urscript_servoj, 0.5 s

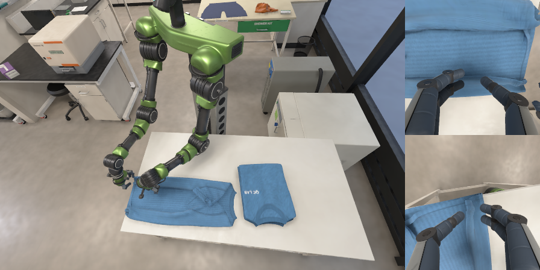R joints -26 36 60 6 -71 165, 633 48 892, -18 -17 -97, -75 -62 25, 28, tips 0 -23 146, 12 22 147, -12 22 147. L joints 6 11 101 34 -89 126, 565 208 912, 1 0 -100, 57 -82 0, 28, tips 0 23 146, 12 -22 147, -12 -22 146. Torso joints 664. Base. Camera 506 714 1960, -33 -46 -83, -73 67 -8
servoj([-0.4534, 0.6352, 1.0476, 0.0965, -1.2396, 2.8837]) # right
rq_move(198) # right
set_thumb([0.000, -0.023, 0.146]) # right
set_index([0.012, 0.022, 0.147]) # right
set_middle([-0.012, 0.022, 0.147]) # right
servoj([0.0977, 0.1944, 1.7546, 0.5918, -1.5530, 2.1919]) # left
rq_move(198) # left
set_thumb([0.000, 0.023, 0.146]) # left
set_index([0.012, -0.022, 0.147]) # left
set_middle([-0.012, -0.022, 0.146]) # left
set_torso([0.664])
set_base([0.000, 0.000, 0.0000])

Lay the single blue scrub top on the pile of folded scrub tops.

servoj([-0.4229, 0.5495, 1.1806, 0.2915, -1.2637, 2.5440]) # right
rq_move(197) # right
servoj([0.0612, 0.2826, 1.6250, 0.5410, -1.4596, 2.2150]) # left
rq_move(197) # left
set_base([0.000, 0.000, -0.0001])
